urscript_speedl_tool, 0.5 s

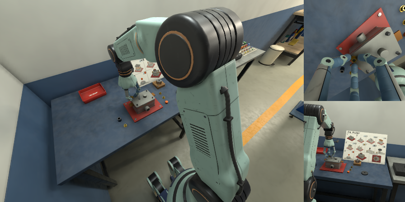R -115 459 434, 5 100 -2, 80 -5 -60, 21, tips 0 -18 147, 16 9 147, -16 10 147. Camera 554, 0 76 65, 100 0 0

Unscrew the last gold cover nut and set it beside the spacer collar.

speedl(in_tool([0.000, 0.000, 0.001, 0.00, 0.00, 0.03]), a=5)
rq_move(235)
set_thumb([0.000, 0.009, 0.000])
set_index([-0.007, -0.006, 0.000])
set_middle([0.009, -0.006, 0.000])
